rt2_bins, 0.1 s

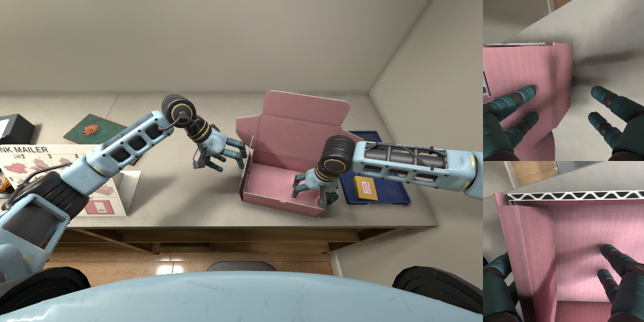R 364 -229 18, -1 -4 -100, 23 97 -4, 92, tips 19 -54 131, 19 54 131, -19 54 131, -19 -54 131. L 424 26 106, -13 -53 -84, 19 81 -55, 64, tips 19 40 123, 19 -40 123, -19 -40 123, -19 40 124. Base. Head 0 58. Camera 119 0 606, 53 0 -85, 0 -100 0

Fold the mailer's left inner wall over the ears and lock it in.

0 128 128 128 128 128 128 39 128 128 128 128 129 128 128 128 128 128 128 128 126 117 125 131 126 128 110 128 128 128 128 128 128 128 128 128 128 128 128 128 128 128 128 128
